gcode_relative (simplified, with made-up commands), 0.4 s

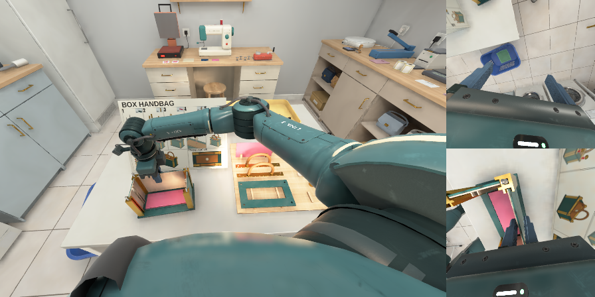R 495 2 101, 0 -1 -100, 94 -34 0, 15. L 475 377 426, 0 0 -100, -61 79 0, 110. Base. Head -29 46. Camera 100 -39 582, 61 -34 -72, -49 -87 0

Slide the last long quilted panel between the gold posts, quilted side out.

T1 G91 G1 X0.1 Y0.1 Z15.7
